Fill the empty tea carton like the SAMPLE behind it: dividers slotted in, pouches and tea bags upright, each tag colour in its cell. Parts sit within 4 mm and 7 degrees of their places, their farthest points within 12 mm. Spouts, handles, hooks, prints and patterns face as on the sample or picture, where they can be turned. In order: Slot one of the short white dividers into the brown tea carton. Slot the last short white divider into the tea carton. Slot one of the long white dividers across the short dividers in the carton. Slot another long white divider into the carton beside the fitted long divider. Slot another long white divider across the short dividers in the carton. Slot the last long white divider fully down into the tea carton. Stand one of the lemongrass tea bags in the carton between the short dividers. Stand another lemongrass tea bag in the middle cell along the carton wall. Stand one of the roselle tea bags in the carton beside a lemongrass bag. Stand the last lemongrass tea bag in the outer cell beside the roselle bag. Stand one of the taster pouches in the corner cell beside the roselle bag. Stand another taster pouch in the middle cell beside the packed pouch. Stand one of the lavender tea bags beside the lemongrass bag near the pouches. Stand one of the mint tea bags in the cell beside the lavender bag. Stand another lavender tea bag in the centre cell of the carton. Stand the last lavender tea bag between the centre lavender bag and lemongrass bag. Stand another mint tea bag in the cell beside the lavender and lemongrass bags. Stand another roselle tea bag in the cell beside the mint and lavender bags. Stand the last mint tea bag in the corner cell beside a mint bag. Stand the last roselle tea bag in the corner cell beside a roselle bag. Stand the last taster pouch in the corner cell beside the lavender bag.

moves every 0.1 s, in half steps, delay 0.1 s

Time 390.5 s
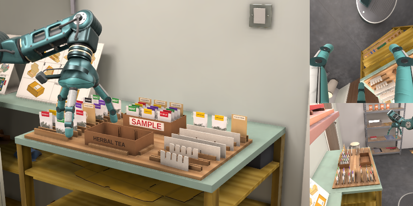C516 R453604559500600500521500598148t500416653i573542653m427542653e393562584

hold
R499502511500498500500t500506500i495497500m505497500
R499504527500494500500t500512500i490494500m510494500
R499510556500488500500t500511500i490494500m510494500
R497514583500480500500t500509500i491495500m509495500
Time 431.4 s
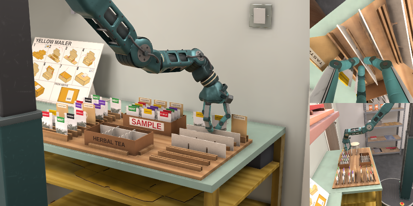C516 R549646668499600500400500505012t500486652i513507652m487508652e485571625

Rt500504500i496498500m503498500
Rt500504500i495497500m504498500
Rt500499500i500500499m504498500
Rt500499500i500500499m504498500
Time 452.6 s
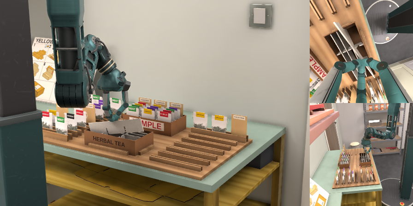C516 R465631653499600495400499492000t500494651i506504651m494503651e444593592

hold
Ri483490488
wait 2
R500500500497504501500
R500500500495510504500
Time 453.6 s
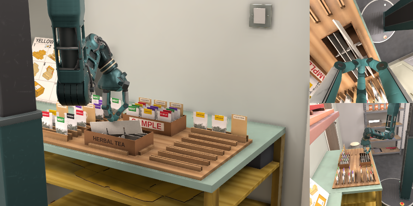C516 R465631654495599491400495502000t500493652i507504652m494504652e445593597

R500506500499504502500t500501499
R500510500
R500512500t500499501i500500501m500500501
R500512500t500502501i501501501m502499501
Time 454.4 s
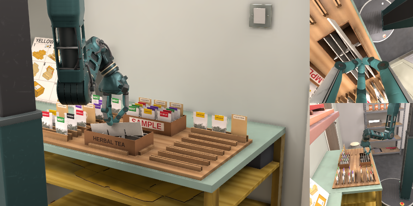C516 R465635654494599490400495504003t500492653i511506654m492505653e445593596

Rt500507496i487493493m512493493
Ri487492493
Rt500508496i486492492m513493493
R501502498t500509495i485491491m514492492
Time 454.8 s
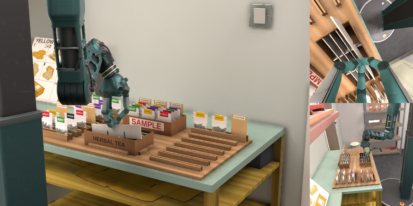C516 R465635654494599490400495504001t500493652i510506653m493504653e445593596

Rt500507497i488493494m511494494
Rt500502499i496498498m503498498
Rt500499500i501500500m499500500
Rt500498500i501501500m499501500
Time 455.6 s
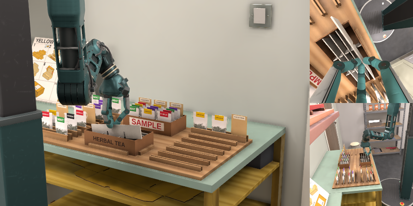C516 R465636654494599490400495504007t500489652i512507654m491505653e445593596

Ri502501499
Ri500500499
Rt500499500i499499500
hold
hold
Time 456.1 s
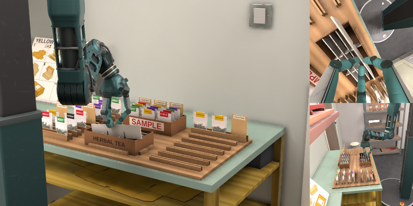C516 R465636654494599490400495504015t500484652i514508653m486508652e445593596

R498502499499500493500
R499504497500500484500
R500506496502500480500
R499506497502500480500
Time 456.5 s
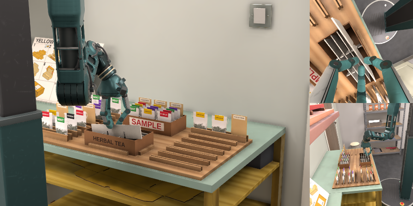C516 R465636653504599490400504504015t500484652i514508653m486508652e444593595

R499504497501500482500
R501504498501500487500
hold
R500500500501500498500
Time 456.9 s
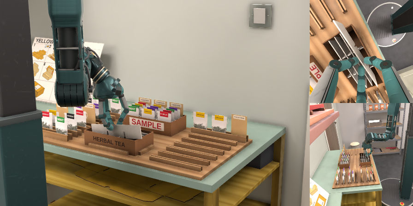C516 R466637653513599491401514504015t500484652i514508653m486508652e443593594

hold
hold
R504500497t500502500i498499500m502499500
R505500496501500503500t500503499i496498498m503498499
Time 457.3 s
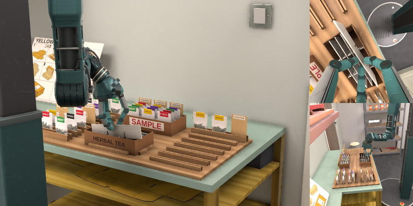C516 R466637653514599491401514504015t500484652i514508653m486508652e443593593

R504500497t500507497i490494495m509495496
Rt500504500i496498500m503498500
Rt500500501i502501501
Rt500500499i498499499m501499499
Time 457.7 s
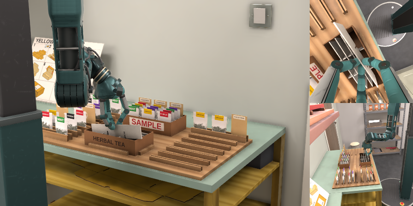C516 R466637652512599492401513504007t500488652i510506652m490506652e443593593

Rt500506496i490494493m509495494
Rt500512493i483490489m515491490
Rm514492490
Rm512493492
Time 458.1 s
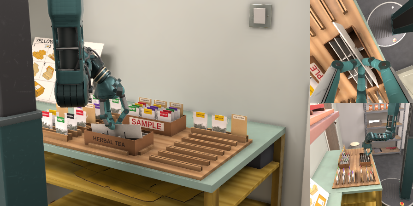C516 R466637652513599492401513504001t500492649i509505651m494504649e443593593

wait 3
R500498500
R500496500501500503500
R499492502502500505500
R498486504503500511500
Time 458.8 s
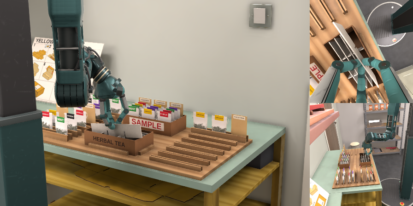C516 R466637652511599492401512504001t500492649i509505651m494504649e443593593

R496482503503500515500
R496482503505502516500
R498484504504500514500
R498488504501492510500
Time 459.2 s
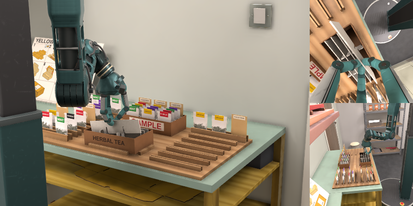C516 R465633653501600495400501505000t500492649i509505651m494504649e444593593

R497492501500486504500
R498496499500482500500
R498498499500482500500
R498498499500488500500
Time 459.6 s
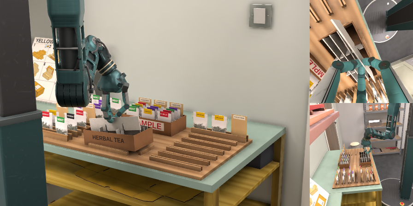C516 R465632653499600495400498494000t500493649i510506651m494504649e444593592

hold
R500500500
hold
hold
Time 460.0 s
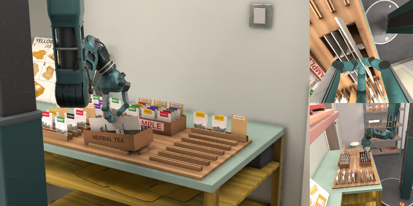C516 R465632653499600495400499491000t500493649i510506651m494504649e444593592

hold
R500502500502506501500
R500504500502514501500i484490489
R501504498500516500500
R501506498500516500500
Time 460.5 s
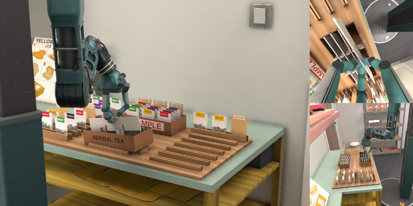C516 R465632653499600495400498498000t500493649i510506651m494504649e444593592

R501508498501512498500
R503510499501506498500
R504512497i484491490
R504512497502500501500
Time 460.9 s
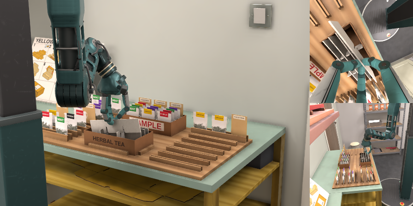C516 R466634653499600496400499505000t500493649i509505651m494504649e444593592

R502510496
R501508498501500498500
R503506499
hold
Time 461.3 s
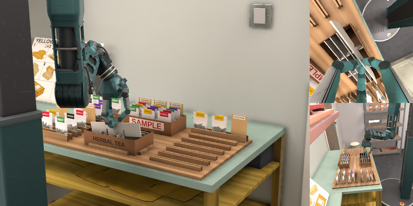C516 R466636652500600497400500505000t500493649i509505651m494504649e444593591

R501502498
hold
hold
hold
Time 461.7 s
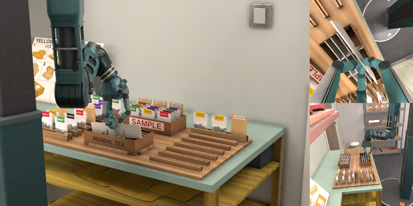C516 R466637652500600497400500505000t500493649i509505651m494504649e444593591

R500502500
R500504500t500507496
R500504500t500503498i489494493m507496495
Rt500495502i499499499m498501501
Rt500490503i506503501m491505503
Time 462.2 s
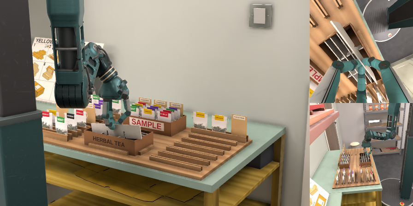C516 R466637652500600496400500505001t500492649i510506651m494504649e444593591

Rt500489504i506504502m490506504
Rt500492502i506504501m490506503
Rt500497501i503502501m496502502
R500498500m499500500
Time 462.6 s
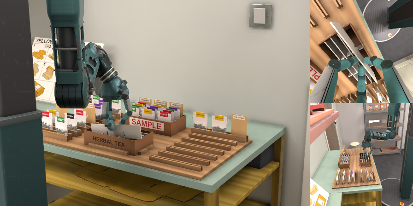C516 R466637652500600497400500505021t500481653i516509652m484510653e444593591

Rt500501500
R500496500503500499500i499500500
hold
R500498500
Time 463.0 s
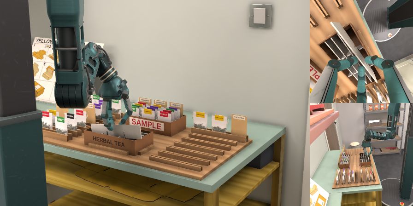C516 R466637652500600498400500505020t500482653i516509653m484509652e444593590

hold
R507502495
R517504489
R529506480499500497500
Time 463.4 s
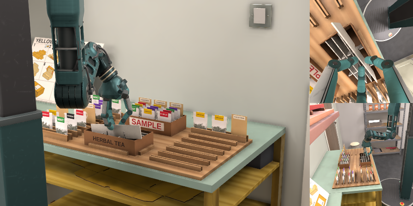C516 R468637651500600498400500505020t500482653i516509652m484509652e444593589

R540510474498500495500
R546512471498500495500
R547512469498500495500
R543510471
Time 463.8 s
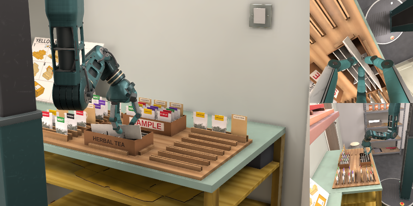C516 R476639646503600497400503505020t500482653i516509652m484509652e443593584

R536508476500500496500
R523506483
R512504491
R506500497
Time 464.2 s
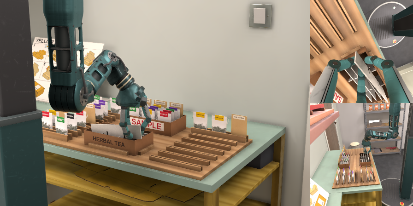C516 R483641641505600497400505505020t500482653i516509652m484509652e442593582

hold
hold
hold
R499500502498500499500t500505500i496498500m504498500
hold
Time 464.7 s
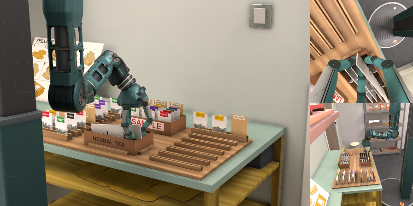C516 R484641641505600496400505505020t500482653i516509652m484509652e442593582

Rt500506500i496497500m504498500
Rt500506500i495497500m505497500
R500500500501500498500t500505500i495497500
Rt500506500i495497500m505497500
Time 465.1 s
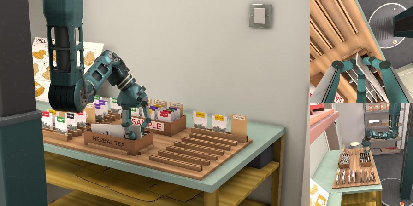C516 R484641641506600496400506505007t500489653i511506653m489506653e442593582

Rt500506499i500500499m505497499
Rm505497500
R500500500501500503500t500507496i490494495m507496496
R500500500502500505500t500511493i482490490m513493491
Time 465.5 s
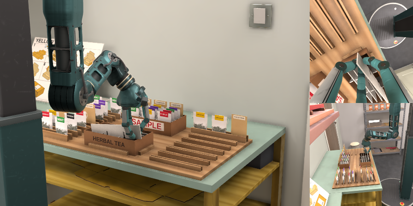C516 R484641641506600496400506505003t500493653i512507653m493504653e442593582

R499500502503500506500t500516490i477487486m518489486
R496500503505500507500
R495500504506500506500t500515491
R493500505504500505500
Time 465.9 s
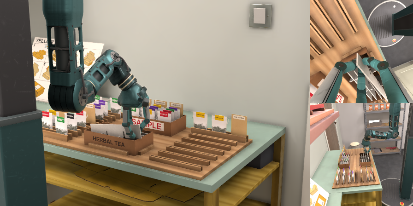C516 R483641641501600499400501505000t500494652i509505653m494504652e442593582

R493500505
R493500505501500503500
R493500505
R494500503
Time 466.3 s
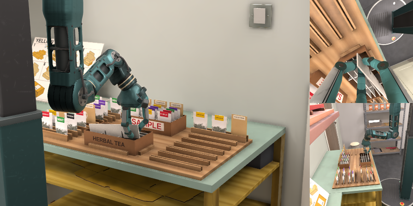C516 R482641642499600500400499505000t500494652i509505653m494504652e442593582

R496500503
hold
hold
R496500503
